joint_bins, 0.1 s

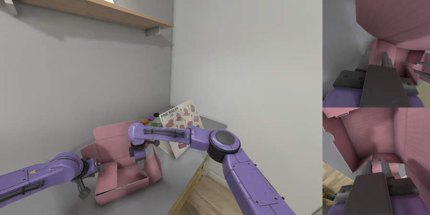R joints 102 19 80 81 -46 -104 2, 538 -35 884, 0 0 -100, 100 2 0, 29. L joints 126 51 51 116 -82 -56 89, 550 169 891, 49 -19 -85, 6 -97 25, 37. Torso joints 640. Base. Camera 137 -26 1389, 87 -26 -42, -29 -96 0

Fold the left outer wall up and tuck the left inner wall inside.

128 128 128 128 128 128 128 78 128 119 125 126 126 121 134 101 128 128 128 128
